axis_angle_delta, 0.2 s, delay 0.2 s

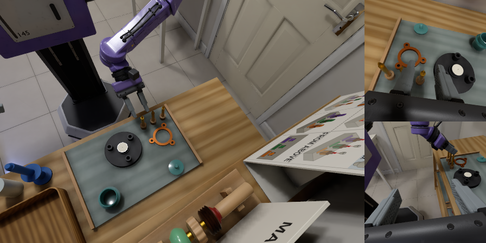R 352 -170 263, 1 92 -40, 100 1 5, 94. L 512 177 144, 76 4 -65, 6 -100 0, 38. Camera 822 87 781, -29 29 -91, 49 86 12

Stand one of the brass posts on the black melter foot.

right position: 0.0 0.0 0.0
left position: 0.7 0.1 -3.1
